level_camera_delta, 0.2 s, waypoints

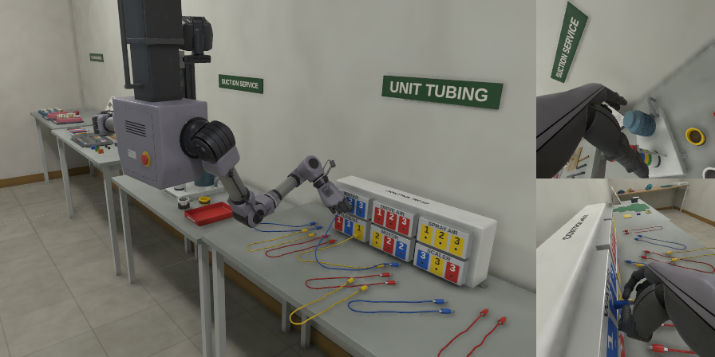R 312 602 1488, 55 78 31, 29 17 -94, 2, tips 14 35 108, 22 60 110, 5 44 70, -11 41 64, -27 38 58. L -362 431 1978, -18 94 30, -60 14 -79, 96, tips 15 12 123, 26 -105 124, 5 -106 125, -16 -106 122, -40 -102 103. Base. Camera 730, 0 31 95, 100 -1 0

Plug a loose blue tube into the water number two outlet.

R486487471499501502509t502493501i500504499m500500504r500499503l500499502 L499500500
